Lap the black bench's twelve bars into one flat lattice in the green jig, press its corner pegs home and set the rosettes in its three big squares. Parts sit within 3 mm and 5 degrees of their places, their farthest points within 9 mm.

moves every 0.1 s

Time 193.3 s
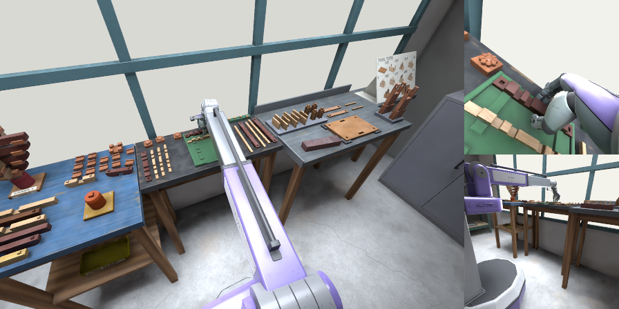C543 R463658476497600499459500591032t515524622i524570623m506571623r491531578l481532570e487609428

R500499500
hold
hold
hold
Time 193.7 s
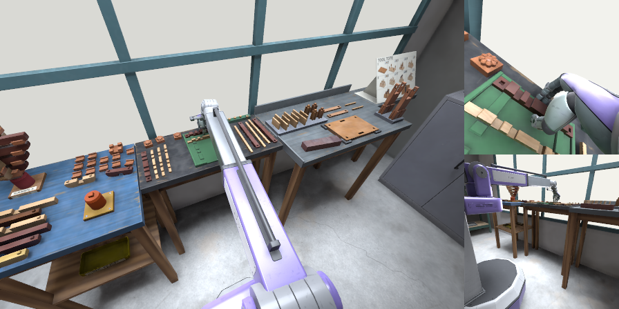C543 R463658476497600499459500591032t515524622i524570623m506571623r491531578l481532570e487609428

R501487499
R499476497500501500500
R493475489500509500500
R485481479500518500500t500503500m500498500
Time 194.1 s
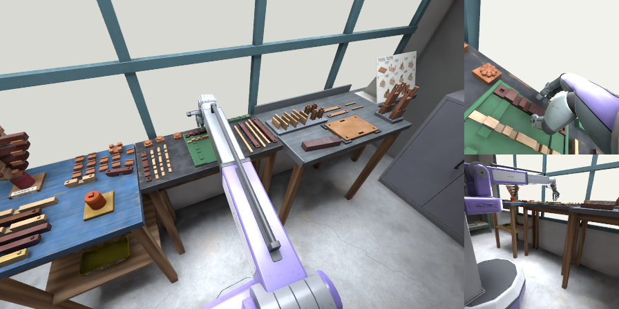C543 R462651474497600499464500593032t515524622i524571623m506571623r491531578l481532570e485603426

R480489472500525499500t500506500i500497500m500495500
R478495469500527499500m500495500
R477499468500528499500t500505500i500497500m500495500
R477499468499528499500i500497500
